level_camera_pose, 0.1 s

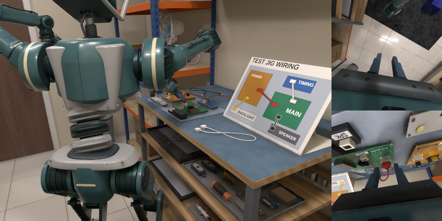R 65 365 1234, 64 71 29, -43 2 90, 40. L -549 182 1181, 0 100 -1, -77 -1 -64, 30. Base. Camera 424, -1 33 94, 100 4 0
R516591559564571529457502590040 L363546545500600499423499436030 B500500500

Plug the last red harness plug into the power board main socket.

R513583557565571529457502590040
